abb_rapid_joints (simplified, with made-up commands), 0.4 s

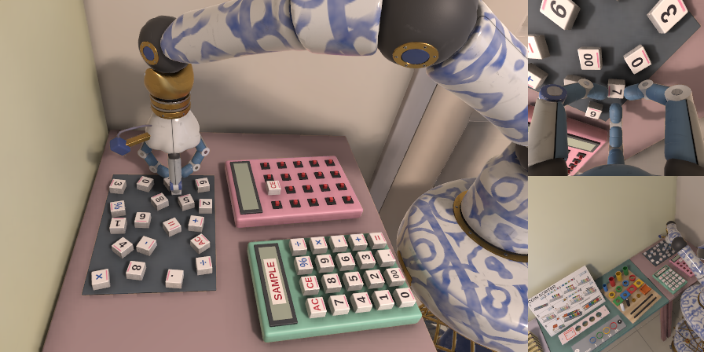R joints -9 56 -42 75 38 64 49, 606 -141 14, -1 0 -100, 8 -100 0, 22, tips 0 -20 133, 17 11 133, -15 8 132. Torso joints 516. Base. Camera 561 385 505, -16 -73 -67, -99 11 11
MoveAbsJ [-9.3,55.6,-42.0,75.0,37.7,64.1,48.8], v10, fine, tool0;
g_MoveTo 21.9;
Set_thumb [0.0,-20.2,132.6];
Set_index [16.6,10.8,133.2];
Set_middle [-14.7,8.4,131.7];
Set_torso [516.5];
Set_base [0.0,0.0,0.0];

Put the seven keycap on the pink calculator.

MoveAbsJ [-9.4,54.7,-42.4,74.6,37.2,65.1,49.1], v30, fine, tool0;
g_MoveTo 17.7;
Set_thumb [0.0,-17.8,131.5];
Set_index [14.6,8.1,131.4];
Set_middle [-14.8,8.6,131.7];
Set_base [0.1,-0.1,0.0];
